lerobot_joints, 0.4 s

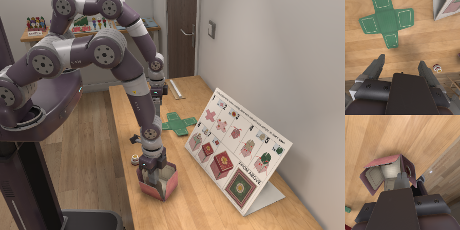R joints 0 55 14 97 -1 15 30, 453 -187 86, -1 -1 -100, -48 -88 1, 0. L joints 1 22 57 73 0 27 -2, 440 197 140, 0 0 -100, -1 -100 0, 94. Torso joints 823. Base. Camera 551 -922 835, -3 84 -55, 100 4 -1
{"right_j1.pos": -0.4, "right_j2.pos": 54.9, "right_j3.pos": 13.6, "right_j4.pos": 96.7, "right_j5.pos": -1.1, "right_j6.pos": 15.2, "right_j7.pos": 30.1, "right_grip.pos": 0, "left_j1.pos": 1.3, "left_j2.pos": 22.4, "left_j3.pos": 57.0, "left_j4.pos": 73.3, "left_j5.pos": 0.4, "left_j6.pos": 27.3, "left_j7.pos": -1.9, "left_grip.pos": 100, "t1.pos": 823.3, "forward.pos": 0.0, "left.pos": 0.0, "turn_left.pos": 0.0}

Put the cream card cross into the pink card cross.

{"right_j1.pos": -0.7, "right_j2.pos": 55.3, "right_j3.pos": 13.9, "right_j4.pos": 96.5, "right_j5.pos": -1.0, "right_j6.pos": 14.6, "right_j7.pos": 30.4, "right_grip.pos": 0, "left_j1.pos": 1.3, "left_j2.pos": 22.4, "left_j3.pos": 56.9, "left_j4.pos": 73.3, "left_j5.pos": 0.4, "left_j6.pos": 27.4, "left_j7.pos": -1.9, "left_grip.pos": 100, "t1.pos": 823.3, "forward.pos": 0.0, "left.pos": 0.1, "turn_left.pos": 0.0}
